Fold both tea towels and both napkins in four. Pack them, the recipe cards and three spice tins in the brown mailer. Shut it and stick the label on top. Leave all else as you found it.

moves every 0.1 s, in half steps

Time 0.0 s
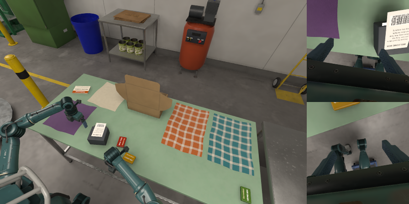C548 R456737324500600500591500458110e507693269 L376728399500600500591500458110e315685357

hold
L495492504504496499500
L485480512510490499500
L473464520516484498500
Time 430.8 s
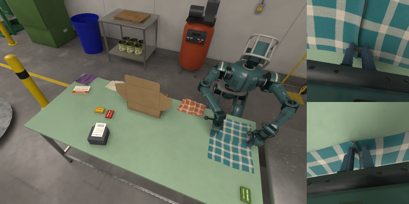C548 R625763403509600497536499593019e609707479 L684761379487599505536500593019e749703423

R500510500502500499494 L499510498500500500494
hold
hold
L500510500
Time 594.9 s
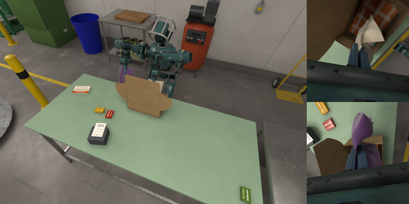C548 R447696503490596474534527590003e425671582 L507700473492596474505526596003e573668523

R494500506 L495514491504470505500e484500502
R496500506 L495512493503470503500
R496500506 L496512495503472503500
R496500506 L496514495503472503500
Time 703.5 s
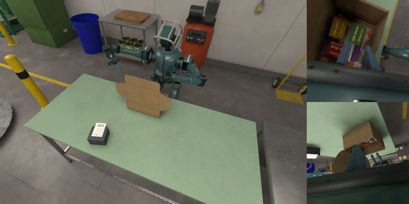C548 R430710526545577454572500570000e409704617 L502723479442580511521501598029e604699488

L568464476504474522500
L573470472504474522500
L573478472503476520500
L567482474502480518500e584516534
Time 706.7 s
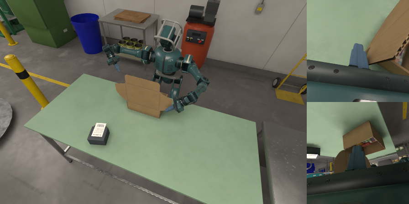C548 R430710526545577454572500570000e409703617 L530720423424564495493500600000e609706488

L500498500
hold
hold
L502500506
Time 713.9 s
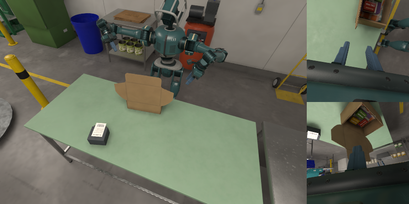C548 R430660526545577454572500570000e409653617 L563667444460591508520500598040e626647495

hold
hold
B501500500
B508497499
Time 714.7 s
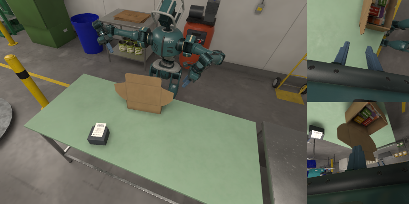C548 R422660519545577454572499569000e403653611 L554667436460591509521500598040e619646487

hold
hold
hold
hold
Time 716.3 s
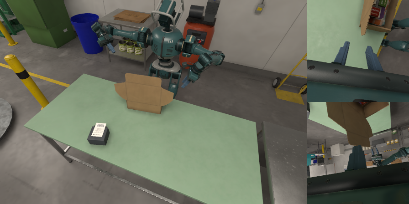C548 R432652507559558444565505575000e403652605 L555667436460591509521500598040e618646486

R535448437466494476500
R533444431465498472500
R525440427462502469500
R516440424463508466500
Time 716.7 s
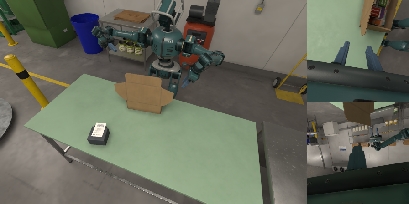C548 R438641493569530435565512575000e402652599 L555667436460591509521500598040e618646486

R504440420465514466500e499504462
R489444415467520465500e501504460
R474454409468528464500e501510455
R459470406476534462500e502518457
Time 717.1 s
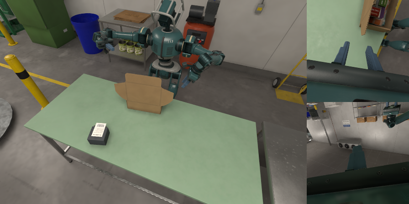C548 R437629475563496422577511562000e402654590 L555667436460591509521500598040e618646486

R445488405484542461500e503520454
R430506404492548460500e506520456
R417526408506550456500e507524453
R408540418518550443500e510520456
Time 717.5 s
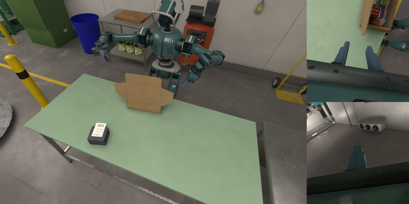C548 R424630455532478408593489535000e403658580 L555667436460591509521500598040e618647486

R407542435525544427500e508514463
R416540453529536413500e508506470
R425536469529530403500
R442536480529526395500
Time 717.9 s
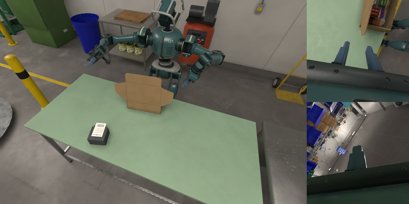C548 R406638444495490401575434503000e405659573 L555667436460591509521500598040e618646486

R460542489529522395500
R481552494532520398500
R496558501536518403500
R504570511543520411500
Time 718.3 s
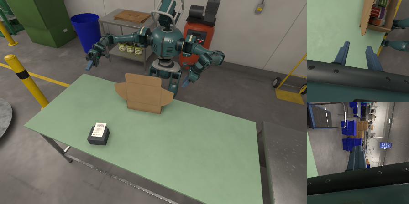C548 R401649443484522404510403476000e407656569 L555667436460591509521500598040e618646486

R500576523550520425500
R492578537557516444500e510478481
R486574550558510460500e510476486
R485564560558502473500e510478486
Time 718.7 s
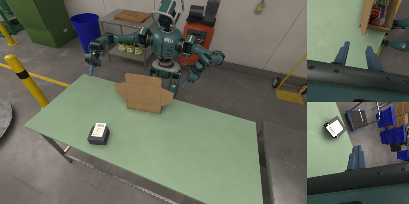C548 R400664450490562422466424444000e409652565 L555667436460591509521500598040e618647486

R490554567556496478500
R497542569550492480500
R504530571546488480500
R511518568541484479500
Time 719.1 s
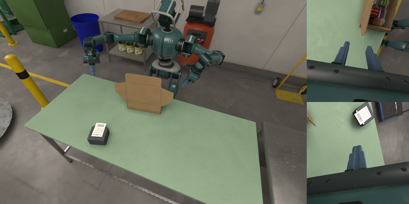C548 R399674464505586449460455420000e410650562 L555667436460591509521500598040e618646486

R516508564537482479500e511482490
R519500561531482479500e508480493
R520492557526482478500
R519490553522482479500
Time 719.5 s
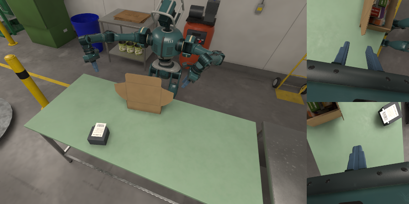C548 R403674477524593472466481408000e412646561 L555667436460591509521500598040e618646486

R516488545519484483500
R514486540516486484500
R514486533512486485500
R510488528509488488500e503490497
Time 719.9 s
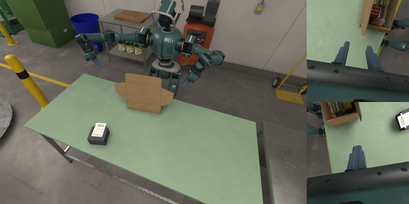C548 R406671486538591485475495403000e413645559 L555667436460591509521500598040e618646486

R507490521507492491500
R505492515506494494500
R505496507
hold
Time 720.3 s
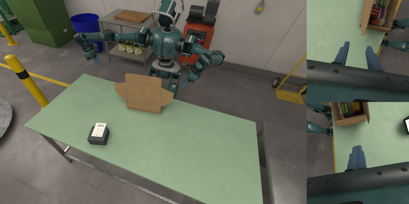C548 R407670489543590491479500402000e413644559 L555667436460591509521500598040e618646486

R500500500
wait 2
R510508492500500500540 L495510504500500500504
R523518481500500500540 L488520508
R536528468498500501540 L481530513
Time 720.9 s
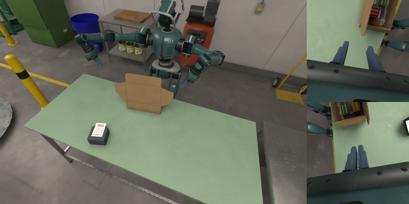C548 R409671487543590491479500402009e413645558 L554669437460591509521500598044e619647486

R544534461499500503535 L477536514498500501500
R547538458 L474540516
R549536457499500503500 L474542516498498501500
R549536457e512510479 L474540516
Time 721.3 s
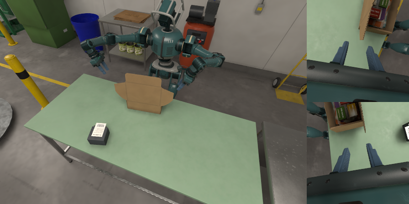C548 R419679479541591490480499402044e415649554 L548677440460591507521501598044e620651486

R549536457e515508476 L474540517498500501500
R547538458499500503500 L474540517498500501500
R545536459 L476540515
R536528468 L481530513
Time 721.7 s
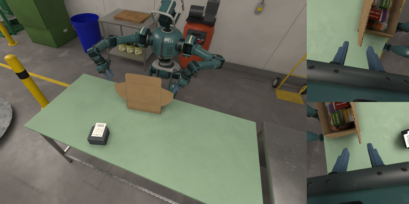C548 R429686470540591490480498402044e419651549 L543685443460591506520502598044e621654486

R524518479 L486520509
R511508490498500501500 L493510505
hold
hold
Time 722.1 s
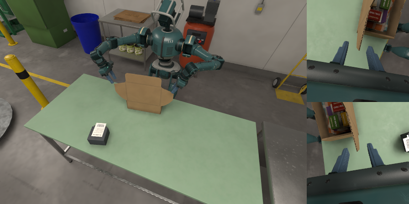C548 R432689468540591489480497402044e420652547 L541688445460591506520502598044e621656486

hold
R503508503500500500490 L498506505500498500490
R506516506500500500482 L495514510500496500482
R511524507 L492524513500492500500
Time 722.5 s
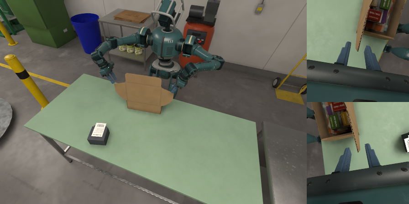C548 R433691468540591489480497402030e419653548 L540690446460591505518502598029e621656486

R512530504502500499500 L489530512500492500500e508504504
R515534501 L486534509500494500500e503502501
R515536499 L485534505
R514534497 L482534504
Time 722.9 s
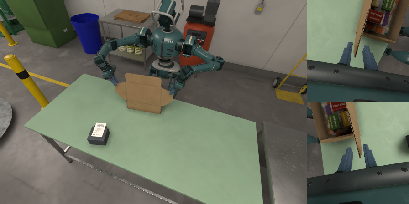C548 R436698469540591490480498402026e418656549 L538697447459591504514502599026e622657487

R513534495 L484534503
R513528495 L487528500
R509518497e500502500 L492518496
R506508498 L497508497
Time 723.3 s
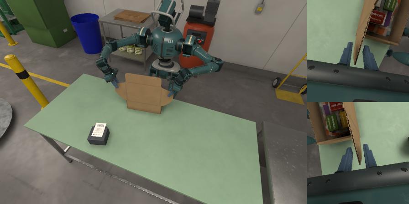C548 R438703468540591490480498402026e418659548 L535702447460591504515502599026e620659486

L498504501
hold
hold
R500500500500500500494 L500498500500500500494
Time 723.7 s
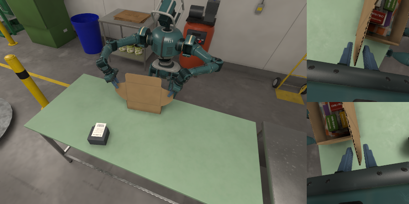C548 R438703468540591490480498402026e418659548 L535702447460591504515502599026e620659486

hold
R500500500500500500494 L500498500500500500494
L500500500500500500494
R500500500500500500494 L500500500500500500494
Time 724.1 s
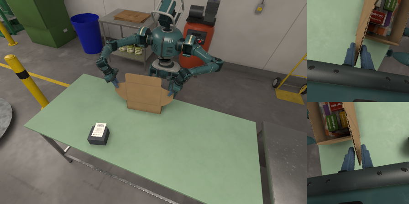C548 R438703468540591490480498402012e418659548 L535702448460591504515502599011e620659486

L500500500500500500495
R500500500500500500497 L500500500500500500497
L500500500500500500497
R500500500500500500497
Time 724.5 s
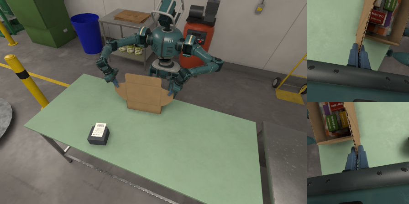C548 R438703468540591490480498402003e418659548 L535702447460591504515503599003e620659486

L500500500500500500497
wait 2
L500500500500500500504
R501500502500500500504
hold
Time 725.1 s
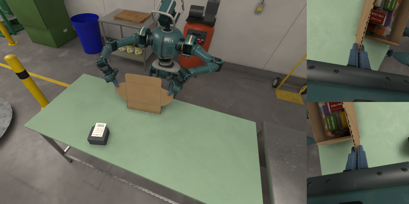C548 R438703468540591489480497402003e418659549 L535702447460591504515503599003e620659486

hold
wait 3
L499500496
R499500503500502500500 L499500490500504500500
R499500504500506500500 L496500482500506500500
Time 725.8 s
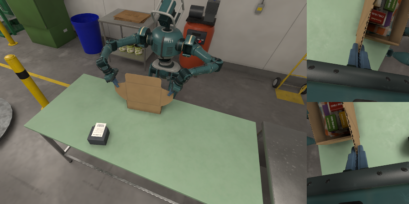C548 R438703468540591489479498402003e417659549 L535702447460591504516502599003e619659485

R499500504500506500500 L495500479500506500500
R501500504500506500500 L496500476500506500500
R501500502500508500500 L496500476500506500500
R501500502500508500500 L494500477500506500500
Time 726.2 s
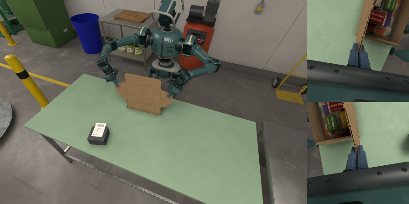C548 R438703469539591487474498403003e416659551 L534702442460591507521502598003e615660484

R501500504500508500500 L494500477500506500500
R501500504500506500500 L494500477498506501500
R501500504500506500500 L494500477498508501500
R501500502500508500500 L494500477498508501500
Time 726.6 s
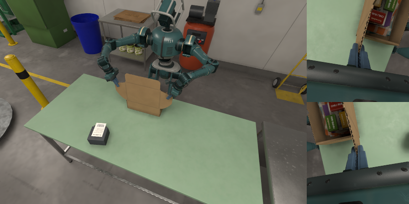C548 R438703469538591485469498405003e415659552 L533702438460591509527502596003e610660482

R501500502500508500500 L494500477500506500500
R501500502 L494500483500504500500
R501502502500502500500 L496500489
L499500492498500501500
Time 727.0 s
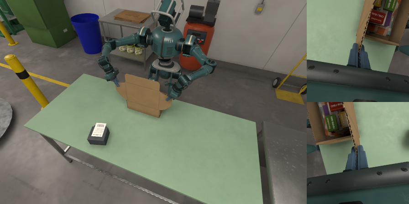C548 R439703470538591484465498406003e414659554 L532702434461591511531502595003e606660480

hold
R501502502500500500500
hold
hold
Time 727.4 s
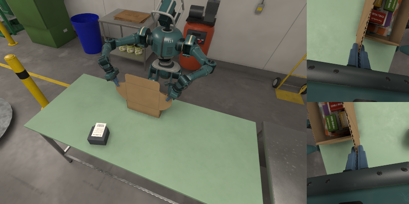C548 R439703470538591483464498407003e414659554 L531702434461591511531502595003e606660480

hold
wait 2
R501502504500506500500 L503500501500494500500
R505502507500514500500 L503500503500488500500
R506502511500524500500 L503500508501480502500
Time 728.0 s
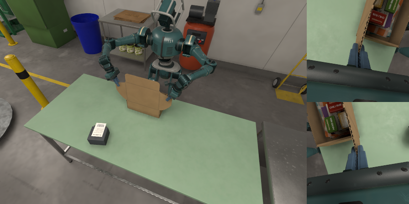C548 R439703471536591481458497409003e413659556 L532702434460591509526502596003e607660481

R507502514502528499500 L504500511501476502500
R510502516502530499500e485492529 L503500514501474502500
R510502516502532499500 L503500514501470502500
R511502513502532499500 L502500516501468502500
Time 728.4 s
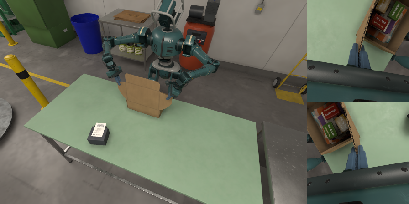C548 R441703474532591472439497421003e409658562 L532702437459591500507503600003e613660483

R511502513502532499500 L502500516501468502500e524492508
R511504513502532499500 L500500517503468501500e520488508
R512504511502534499500 L498500518503468501500
R512504511502532499500 L498500518500466500500
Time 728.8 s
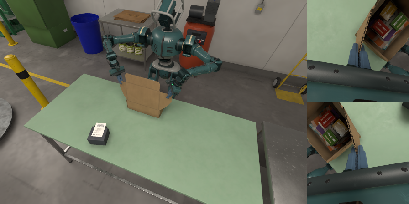C548 R443703476525590465422497437003e407657567 L532702441459591491484502599003e618659485

R514504510504532499500 L497500516500468500500
R514504510504532499500 L495500517502468499500
R513504508502534499500 L495500515503468501500
R513504508502532499500 L493500515502468499500
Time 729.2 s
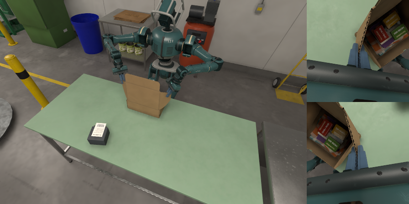C548 R446702478517590460410498457003e407656569 L531702444461590482461502592003e620658486

R515504505502532499500 L493500515500468500500
R515504505504530499500e502490495 L492500513500470500500
R512504504504526499500e504490492 L492500513503474501500
R510506503502522499500e504494492 L493500509502480499500
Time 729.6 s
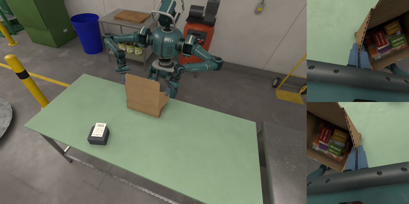C548 R449702479509590458403499475003e407655568 L530702447466590475443501582003e619657485

R505506502502516499500e504494492 L494500506500486500500e496490499
R503504501 L497500503
L498500501502498499500
hold
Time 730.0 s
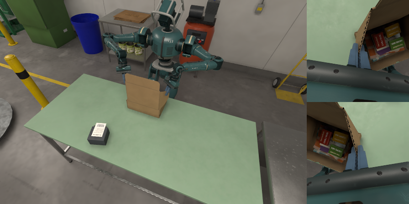C548 R450702479508590457402499480003e407654568 L529702447467590473440501580003e619656485

hold
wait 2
R503504501502508499500 L497500503500492500500
R507506502502516499500 L494500506500484500500
R511506500502524499500 L491500510500476500500
